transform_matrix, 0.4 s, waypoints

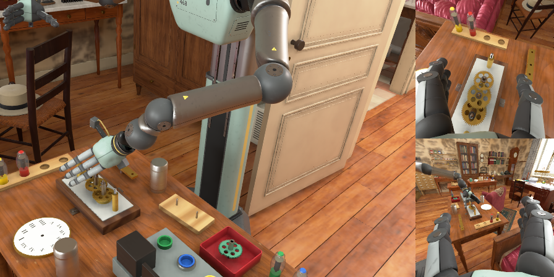R 536 -347 358, 41 91 -7, 91 -40 8, 126, tips 0 -75 145, 23 74 147, 0 74 147, -23 74 147. L 628 145 117, 20 -71 -68, -97 -26 -2, 126, tips 0 72 146, 23 -75 146, 0 -73 147, -23 -75 146. Base. Camera 1090 978 791, -64 -57 -52, -71 70 10
right matrix: -0.048 0.912 0.408 0.536 0.098 -0.402 0.910 -0.347 0.994 0.083 -0.070 0.358; gripper: 0.126; thumb: 0.000 -0.075 0.145; index: 0.023 0.074 0.147; middle: 0.000 0.074 0.147; ring: -0.023 0.074 0.147
left matrix: 0.165 -0.965 0.204 0.628 -0.659 -0.262 -0.706 0.145 0.734 -0.018 -0.679 0.117; gripper: 0.126; thumb: 0.000 0.072 0.146; index: 0.023 -0.075 0.146; middle: 0.000 -0.073 0.147; ring: -0.023 -0.075 0.146
base: 0.000 0.000 0.000

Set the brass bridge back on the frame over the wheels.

right matrix: -0.049 0.912 0.408 0.536 0.099 -0.402 0.910 -0.347 0.994 0.085 -0.070 0.357
left matrix: -0.242 -0.954 0.178 0.608 -0.770 0.077 -0.633 0.133 0.590 -0.291 -0.753 0.117; gripper: 0.116; thumb: 0.000 0.067 0.145; index: 0.023 -0.065 0.147; middle: 0.000 -0.065 0.147; ring: -0.023 -0.065 0.146
base: 0.000 0.001 0.000
